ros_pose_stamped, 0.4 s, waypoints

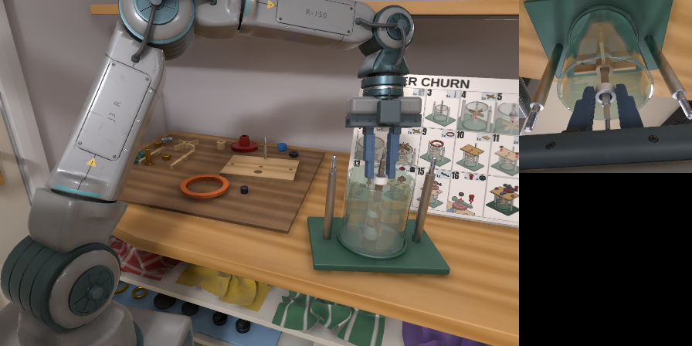R 302 -431 149, -33 -6 -94, 14 -99 1, 24. Base. Camera -259 -333 390, 89 17 -42, 19 -98 0
pose: {position: {x: 0.3023, y: -0.4314, z: 0.1493}, orientation: {x: 0.983, y: 0.067, z: -0.169, w: 0.018}}
gripper: {position: 0.0239}
base: {forward: 0.0000, left: 0.0000, turn_left: 0.000}

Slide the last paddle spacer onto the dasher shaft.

pose: {position: {x: 0.3024, y: -0.4315, z: 0.1145}, orientation: {x: 0.983, y: 0.067, z: -0.169, w: 0.018}}
gripper: {position: 0.0000}
base: {forward: 0.0001, left: 0.0000, turn_left: 0.000}
